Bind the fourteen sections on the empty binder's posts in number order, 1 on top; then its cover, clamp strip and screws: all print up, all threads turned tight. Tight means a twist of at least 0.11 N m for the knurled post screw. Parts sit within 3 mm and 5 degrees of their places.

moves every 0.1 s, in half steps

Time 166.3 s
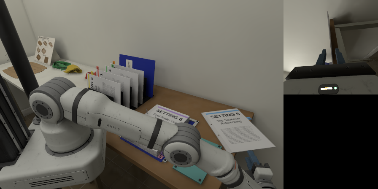C530 R604655376514500599500600500030e526596337

R504500540
R504500536
R505500530
R505500530
R505500530
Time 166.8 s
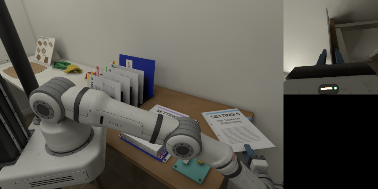C530 R606655385514500599500600500027e528594342

R502500526
hold
R501498506
hold
R500500500500500500473
hold
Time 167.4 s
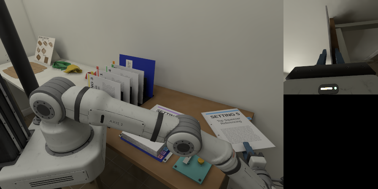C530 R606655387514500599500600500027e529594344

hold
hold
hold
hold
hold
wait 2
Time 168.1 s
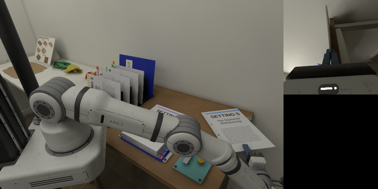C530 R606655387514500599500600500003e529594343

R500498500500500502500
hold
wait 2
R498480500
R496458503
R496436503
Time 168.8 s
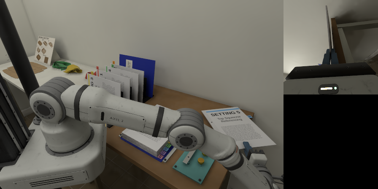C530 R606650388515501599500600499003e530588343

R493430505
R490426504
R486426504
R480428503
R476434504
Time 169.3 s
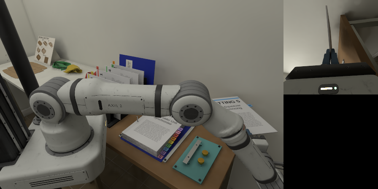C530 R603633389515501599500600499003e532566343

R476442502
R480456501
R488474500
hold
hold
hold
